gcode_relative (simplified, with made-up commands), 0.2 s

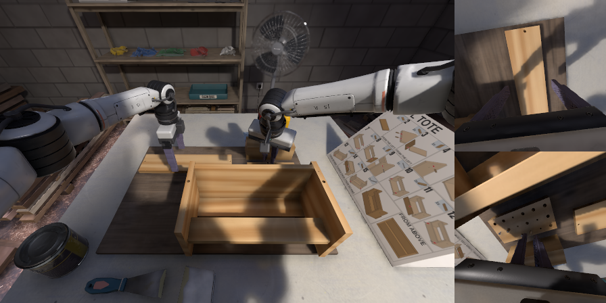R 597 -153 87, 26 -16 -95, 50 86 0, 18. L 632 190 60, 0 0 -100, 100 0 0, 114. Base. Head 0 43. Camera 153 0 532, 73 0 -68, 0 -100 0

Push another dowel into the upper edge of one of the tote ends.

T1 G91 G1 X0.7 Y-0.1 Z-13.9
T2 G91 G1 X-0.1 Y0.1 Z-21.6
